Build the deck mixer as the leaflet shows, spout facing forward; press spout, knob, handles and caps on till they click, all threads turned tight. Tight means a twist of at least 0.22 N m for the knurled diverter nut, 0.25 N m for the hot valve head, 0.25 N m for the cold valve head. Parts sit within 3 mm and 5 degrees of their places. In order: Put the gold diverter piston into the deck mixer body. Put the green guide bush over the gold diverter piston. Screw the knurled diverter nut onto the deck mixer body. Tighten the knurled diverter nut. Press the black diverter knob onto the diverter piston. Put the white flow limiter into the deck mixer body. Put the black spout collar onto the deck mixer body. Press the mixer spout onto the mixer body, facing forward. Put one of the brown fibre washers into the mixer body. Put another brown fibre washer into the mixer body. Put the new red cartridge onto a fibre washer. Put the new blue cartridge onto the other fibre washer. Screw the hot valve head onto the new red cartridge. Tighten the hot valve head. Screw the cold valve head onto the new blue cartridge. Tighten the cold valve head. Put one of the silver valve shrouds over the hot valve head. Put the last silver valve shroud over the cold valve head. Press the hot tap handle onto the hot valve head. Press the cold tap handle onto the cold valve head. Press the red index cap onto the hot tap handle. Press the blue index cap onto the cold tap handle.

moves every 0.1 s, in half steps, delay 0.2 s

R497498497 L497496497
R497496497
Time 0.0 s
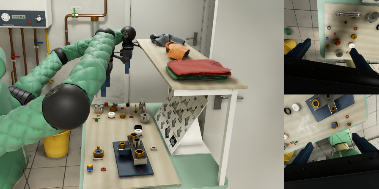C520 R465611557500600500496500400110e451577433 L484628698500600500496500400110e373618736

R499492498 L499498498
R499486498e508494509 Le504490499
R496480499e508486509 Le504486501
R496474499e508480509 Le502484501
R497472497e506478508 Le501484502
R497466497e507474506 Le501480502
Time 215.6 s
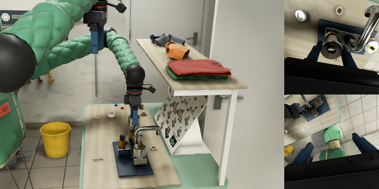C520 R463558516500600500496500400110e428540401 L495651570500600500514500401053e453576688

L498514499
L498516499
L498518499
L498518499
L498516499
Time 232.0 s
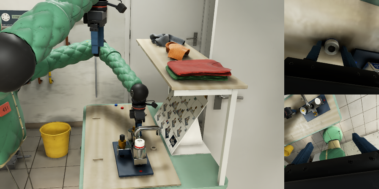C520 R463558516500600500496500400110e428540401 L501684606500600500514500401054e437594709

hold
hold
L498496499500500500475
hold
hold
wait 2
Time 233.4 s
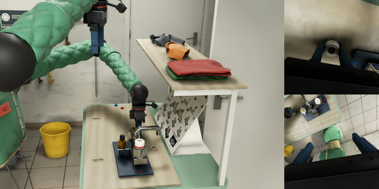C520 R463558516500600500496500400110e428540401 L501682605500600499514499401039e436593709

L487420430502500501500e542462456
L488414428e540456455
L487408425e539454453
L485412423e539458451
L484426418e546466443
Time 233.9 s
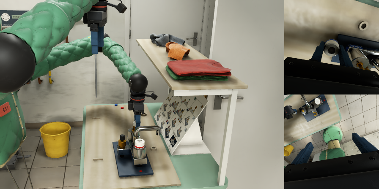C520 R463558516500600500496500400110e428540401 L499665591500600500514500401039e442585702

L485442414e550472437
L487476430e543484446
L491502454
L494508477
hold
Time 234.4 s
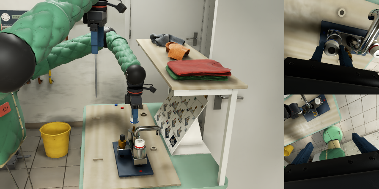C520 R463558516500600500496500400110e428540401 L496652572500600501514501401039e452576689

L498498501
hold
hold
hold
hold
L498498501
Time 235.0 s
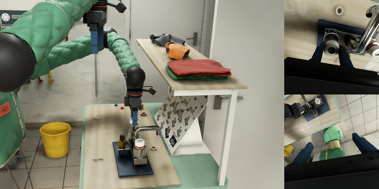C520 R463558516500600500496500400110e428540401 L496653570500600500514500401039e454576687

hold
hold
hold
L498504499
L498512499
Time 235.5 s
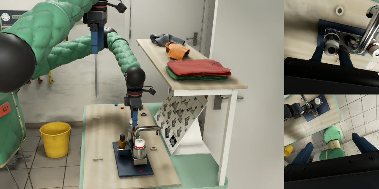C520 R463558516500600500496500400110e428540401 L496653570500600500514500401039e454576687

L498514499
L496512499
L496516499
L498518499
L498516499
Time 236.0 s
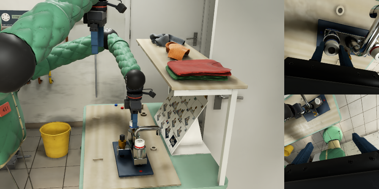C520 R463558516500600500496500400110e428540401 L495656570500600500514500401039e454578687

L498508499
L498508499
L498512499
L498520499
L498526499e510516493
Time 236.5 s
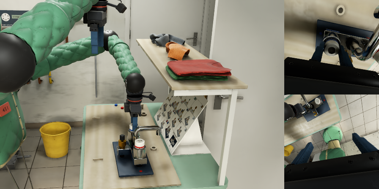C520 R463558516500600500496500400110e428540401 L496660570500600500514500401039e455580687

L498528499e508510494
Le508512494
hold
hold
L498514499
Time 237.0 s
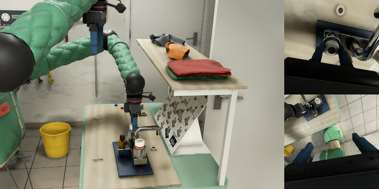C520 R463558516500600500496500400110e428540401 L496660570500600500514500401039e455579687

L498502499500500500510
L498500499
hold
L496496501
L494488500
